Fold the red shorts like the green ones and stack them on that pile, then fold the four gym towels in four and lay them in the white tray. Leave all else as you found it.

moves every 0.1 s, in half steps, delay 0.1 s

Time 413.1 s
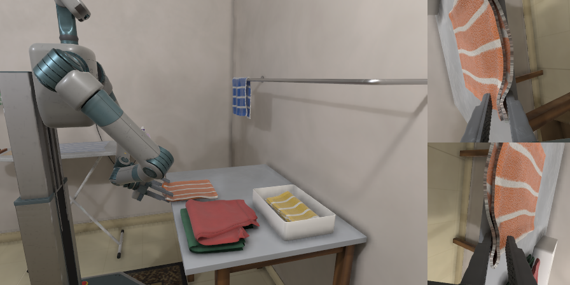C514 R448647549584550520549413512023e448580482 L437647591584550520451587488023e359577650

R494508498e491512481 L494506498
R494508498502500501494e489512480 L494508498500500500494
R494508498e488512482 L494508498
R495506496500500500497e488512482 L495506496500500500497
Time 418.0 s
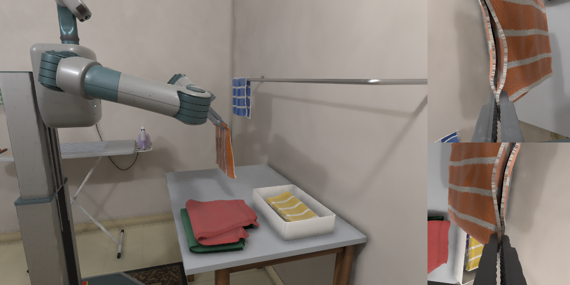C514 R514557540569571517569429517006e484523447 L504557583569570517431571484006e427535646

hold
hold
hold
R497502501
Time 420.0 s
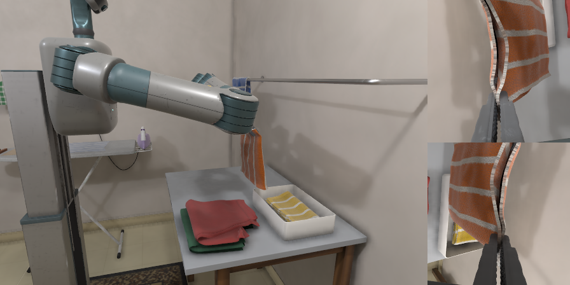C514 R545557505569571517569429517006e513523414 L535557548568571517431570484006e456535614

B520461500
B516470500
B510482500
R492498508 B504493500
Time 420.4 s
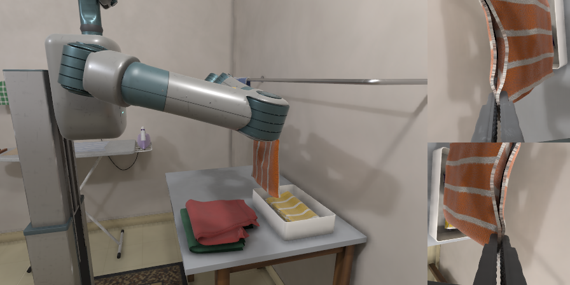C514 R557557491568571517569429516006e526523400 L547557534568571517431570484006e469535599

hold
hold
hold
hold
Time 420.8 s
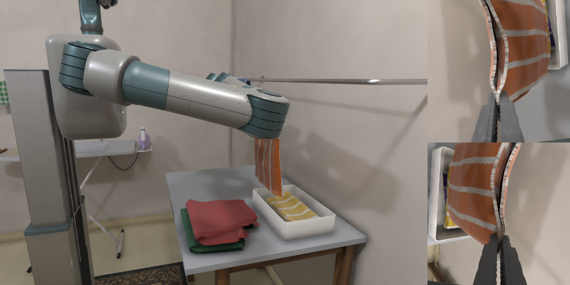C514 R556556492569571517569429517006e528523399 L546556535569571517431571483006e470535598

hold
hold
hold
hold
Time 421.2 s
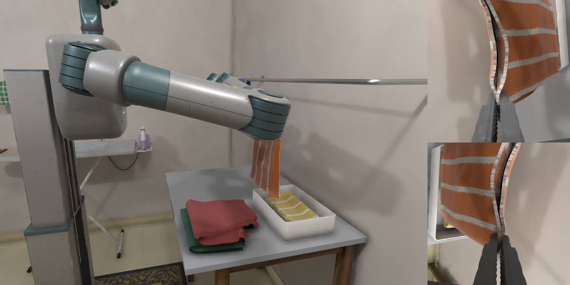C514 R558557491569571517569429517006e528523398 L547557534568571517431570484006e470535598

hold
R498502499 L498502499
R508506492 L507506494
R514512487 L514512488
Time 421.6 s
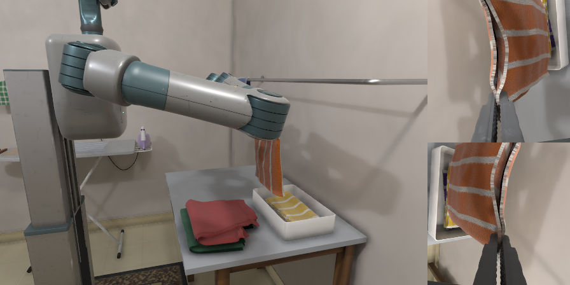C514 R557557491569571517569429517006e528523398 L547557534568571517431571484006e470535598

R520518483 L520518483
R523522482 L524522480
R524524480 L524524480
R524526480 L523526482
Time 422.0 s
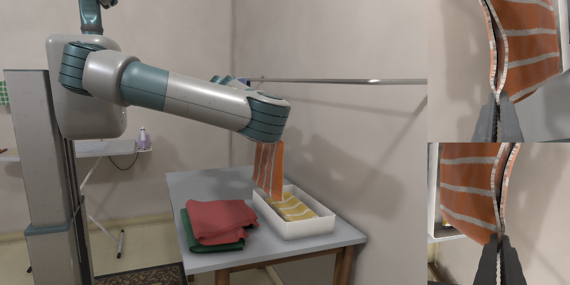C514 R561560489569571517569429517006e527524395 L551560532568571517431570484006e472536595

R523530482 L523530482
R521532481 L520534483
R516536483 L515538485
R511538485 L511540485
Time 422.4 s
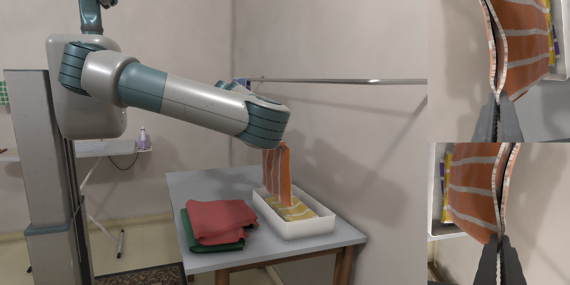C514 R565564486569571517569429517006e526526391 L554564529568571517431570483006e473538592

R506544487 L504544486
R500548489 L501548487
R498554490 L498554490498500499500
R497558492 L497556492
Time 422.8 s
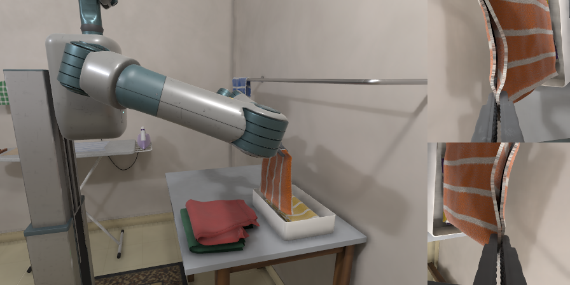C514 R567572483569571517569429517006e524530388 L556572526568571517431570484006e473542589

R499558493 L499560493
R502558494 L503558497
R515548500501500498500 L514550502
R528538506e499508508 L525536507501500498500
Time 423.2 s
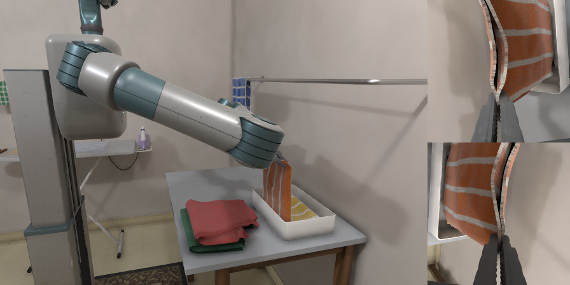C514 R567582482569571517569429517006e522536386 L557582525569571517431571483006e471548588

R543520512500500496500e505496513 L542520509502500496500
R553510514500500496500 L553510514502500494500
R558504516501500494500 L558504516501500494500
R560502517502500494500 L560502517501500494500
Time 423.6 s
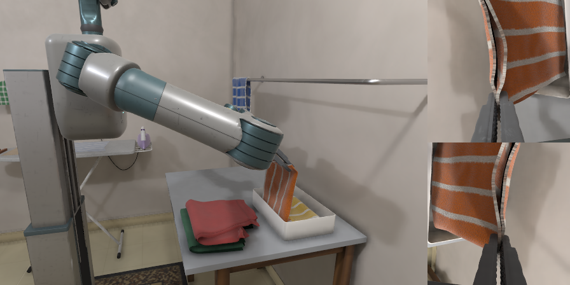C514 R573585484570570517568428517006e522537388 L563586527570570517432572484006e471549587

R559502514503500493500 L561502515501500494500
R559504514503500493500 L559504514501500492500
R555508513501500492500 L556508516501500492500e516488487
R555510515501500492500 L553510514503502493500
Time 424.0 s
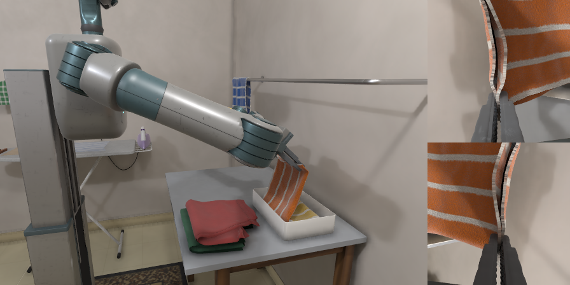C514 R585586487573566518565425516006e522537391 L575586530572567518435574484006e473548585

R550514515501500492500 L550516515503502493500
R547522512503500493500 L546522513
R543528512502500494500 L543528512501500494500
R541530511502500494500 L541530511501500494500
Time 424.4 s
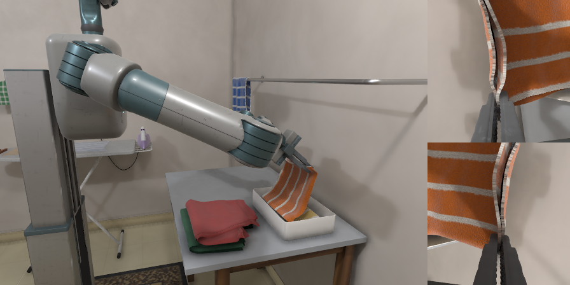C514 R594589489575563518562423515006e522538394 L584589532575564518438577485006e475547582

R541530511 L540532508
R542530509e503502528 L541530511502500496500
R541528511 L541528511
R539526510 L539526510
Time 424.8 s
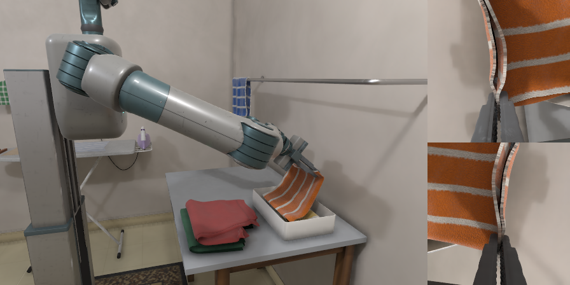C514 R601594491576562518560422514006e522540398 L591594534576562518439578485006e476549579

R529526508 L531526509
R519526506 L519526506500500500500
R508530501499500502500 L508530501499500502500
R500532500498500504500 L498532499498500506500
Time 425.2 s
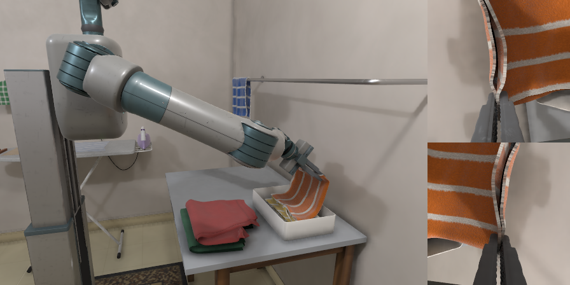C514 R607599492576562518560422515006e522541403 L597599535576562519439578486006e478550575

R494534498498500506500 L494534498497500507500
R492532499499500506500 L494530499
R494522499 L494522499498500504500
hold
